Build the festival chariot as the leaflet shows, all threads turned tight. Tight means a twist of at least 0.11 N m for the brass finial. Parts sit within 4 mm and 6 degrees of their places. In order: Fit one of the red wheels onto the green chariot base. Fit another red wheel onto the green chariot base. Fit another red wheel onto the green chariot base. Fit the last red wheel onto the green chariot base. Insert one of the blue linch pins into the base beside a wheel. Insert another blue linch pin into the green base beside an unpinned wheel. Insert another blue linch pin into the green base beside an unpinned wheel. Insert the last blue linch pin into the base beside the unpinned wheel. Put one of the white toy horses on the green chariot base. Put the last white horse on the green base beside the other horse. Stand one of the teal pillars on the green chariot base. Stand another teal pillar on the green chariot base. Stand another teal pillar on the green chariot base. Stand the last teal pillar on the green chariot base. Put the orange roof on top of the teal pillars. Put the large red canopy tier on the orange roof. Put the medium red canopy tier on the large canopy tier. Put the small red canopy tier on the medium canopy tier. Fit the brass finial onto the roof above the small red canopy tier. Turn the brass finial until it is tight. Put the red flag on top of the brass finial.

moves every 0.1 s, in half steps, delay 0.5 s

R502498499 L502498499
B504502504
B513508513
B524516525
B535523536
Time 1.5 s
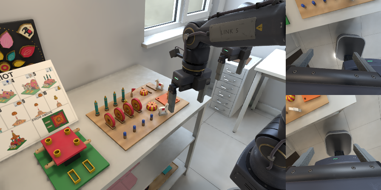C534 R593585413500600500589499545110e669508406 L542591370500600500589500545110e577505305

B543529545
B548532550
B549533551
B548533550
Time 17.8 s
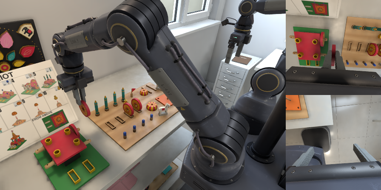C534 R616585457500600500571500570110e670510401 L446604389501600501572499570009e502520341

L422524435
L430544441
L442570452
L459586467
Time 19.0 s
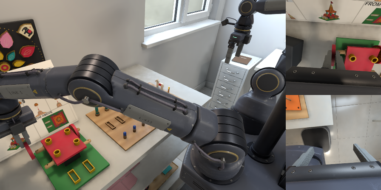C534 R616585456500600500571499570110e670511401 L406627357501600500572499570009e479548337

hold
L504496501
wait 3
L507496504500498500500
L514494510500498502500
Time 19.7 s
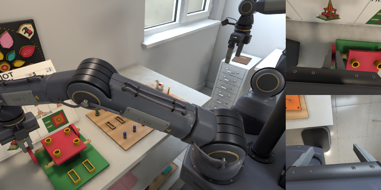C534 R616585456500600500571499570110e670511401 L406632358501600500572499570009e478551337

L516496510
L514498510
L515498512
L516496517
L518496517
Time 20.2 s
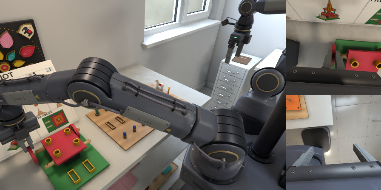C534 R616585456500600500571499570110e670511401 L407632358501600500571499570009e479550337

L515498512
L511498507
hold
hold
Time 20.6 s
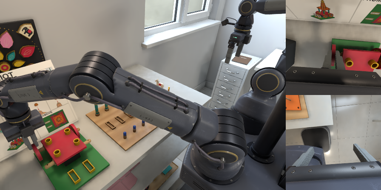C534 R616585456500600500571499570110e670511401 L410631361500600500571500570009e480546338

hold
hold
hold
hold
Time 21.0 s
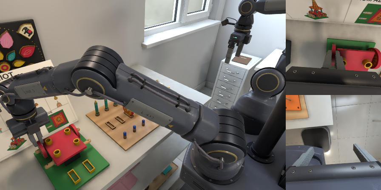C534 R616585456500600500571499570110e670511401 L413631364500600500571500570009e482544338

L500500498
hold
hold
L502498500
L502498500500500500510
L502498500500500500507
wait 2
L502494499500500500512
L502476499
L508456502
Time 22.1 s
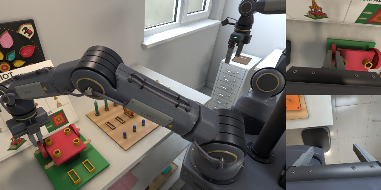C534 R616585456500600500571499570110e670511401 L413631364500600500571500570009e481545339

L532450520
L560454540e534446496
L579470553
L590484562
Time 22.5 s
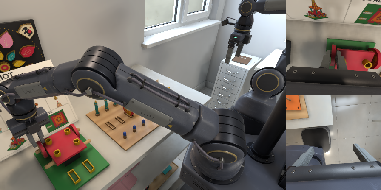C534 R616585456500600500571499570110e670511401 L413631364500600500571500570016e481544339

L593494565
L591496562
L593500563
L591502562
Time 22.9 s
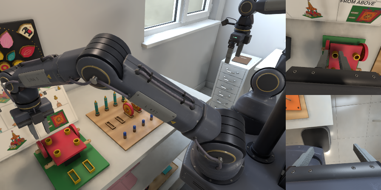C534 R616585456500600500571499570110e670510401 L419622368500600500571500570028e486536338

L591504562
L591504564
L590506562
L591508562
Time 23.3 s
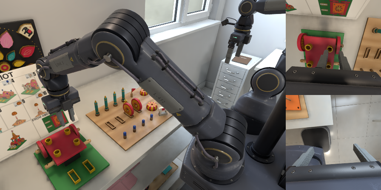C534 R616585456500600500571499570110e670510401 L438620382500600500571500570028e495526340

L590510560
L591510562
L590510562
L584512558
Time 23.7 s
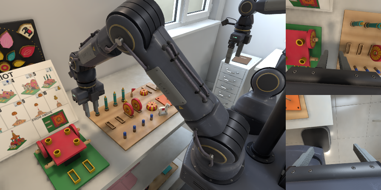C534 R616585457500600500571499570110e670510401 L458621396500600500571500570028e501521345

L567510546
L545506528
L522502512
hold
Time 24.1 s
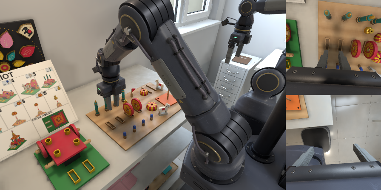C534 R616585457500600500571499570110e670510401 L478623410500600500571500570028e507519353

hold
hold
hold
hold
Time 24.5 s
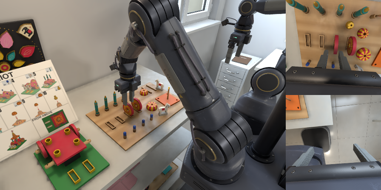C534 R616585457500600500571499570110e670510401 L492626420500600500571500570028e511519360

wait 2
L500514498
L501530496
L501532496
L501526496
L501516496
hold
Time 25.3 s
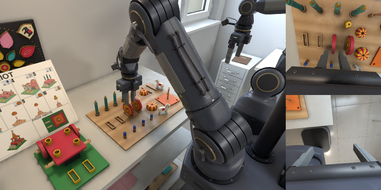C534 R616585457500600500571500570110e670510401 L493626420500600500571500570028e511519361

hold
L500498498500500500472
hold
hold
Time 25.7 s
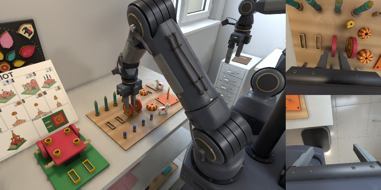C534 R616585457500600500571500570110e670510401 L493632420500600500571500570028e509521364

hold
hold
hold
hold
hold
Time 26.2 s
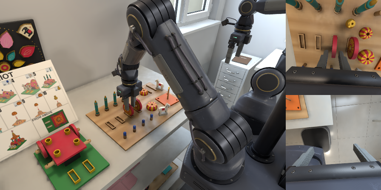C534 R616585457500600500571500570110e670510401 L493633420500600500571500570021e509521364

L500478500
L495456495
L472450479
L444456459
L425460446
L418464442
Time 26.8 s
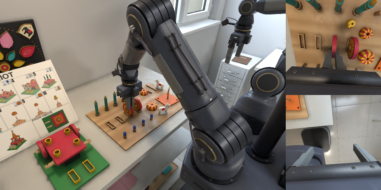C534 R616585457500600500571500570110e670510401 L493633420500600500571500570009e509521364

L416466442
L416466442
L416466442
L416468440
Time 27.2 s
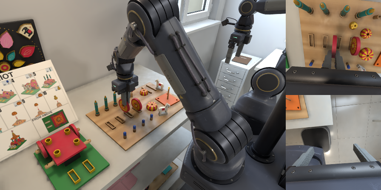C534 R616585457500600500571500570110e670510401 L487624415500600500571500570009e509518357

L412468439
L416470442
L416472440
L417472438
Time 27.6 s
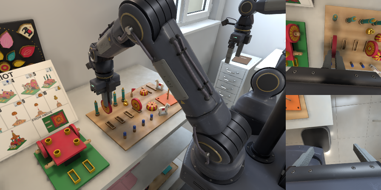C534 R616585457500600500571500570110e670510401 L468616403500600500571500570009e506517347

L418476434
L421480430
L424488425e467530477
L433496421
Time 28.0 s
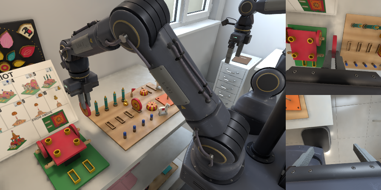C534 R616585456500600500571500570110e670510401 L450609390500600500571500570009e502519342

L442510411
L459524409
L480542408
L503556414
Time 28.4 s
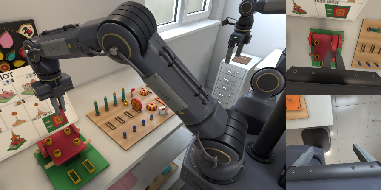C534 R616585456500600500571499570110e670510401 L431604376501600500571500570009e496524339

L524564423
L537568435
L540558456
L535548474
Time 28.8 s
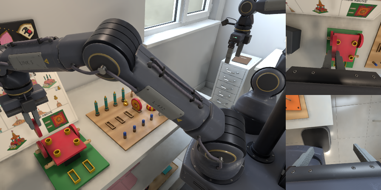C534 R616585456500600500571499570110e670510401 L418607358501600500571500570009e490530333

L519538488
L507534496
L502520500
hold
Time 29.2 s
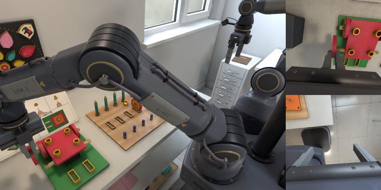C534 R616585456500600500571499570110e670510401 L422621341500600500571500570009e491530325

hold
hold
hold
hold
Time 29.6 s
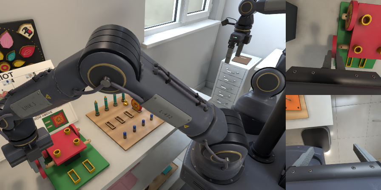C534 R616585456500600500571499570110e669510401 L426630337500600500571500570009e491530323

L504496501
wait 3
L507500504502500500500
L514500510
L516498510
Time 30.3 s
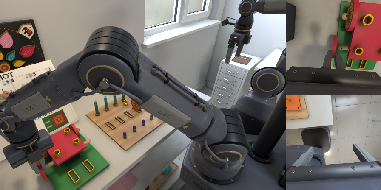C534 R616585456500600500571499570110e670510401 L426631338500600500571500570009e491531323

L514496512
L515498512
L517498515
L519498515
L517498515
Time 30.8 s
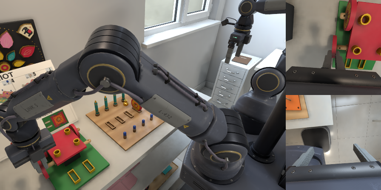C534 R616585456500600500571499570110e670510401 L427631339500600501571499570009e491530323

L510498509
hold
hold
L502498499500502500510
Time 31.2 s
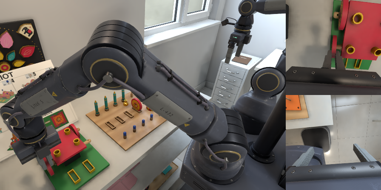C534 R616585456500600500571499570110e670510401 L430631342500600501571499570009e493528324

L502498499500502500507
hold
hold
hold
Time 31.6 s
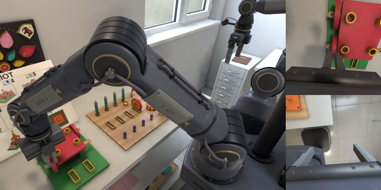C534 R616585456500600500571499570110e670510401 L432631344500600501571499570009e494527324

hold
L502494500500500500512
L502476500
L505456503
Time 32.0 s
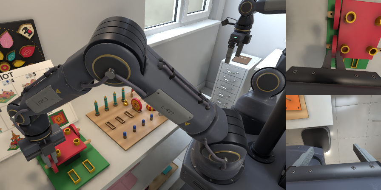C534 R616585456500600500571499570110e670510401 L433631344500600501572499570016e494527324

L526450527
L548456555
L564470574
L570484582500498500500
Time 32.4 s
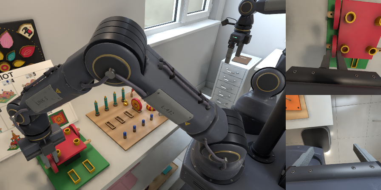C534 R616585456500600500571499570110e670510401 L433630344500600501572499570016e494527324

L573492587
L573496587
L573498585
L571500586
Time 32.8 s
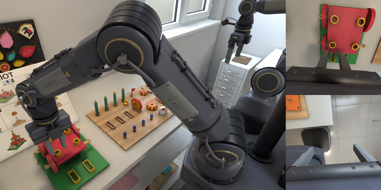C534 R616585456500600500571499570110e669510401 L439621352500600501572500570028e499521325

L571502586
L573504585
L572504584
L571506586
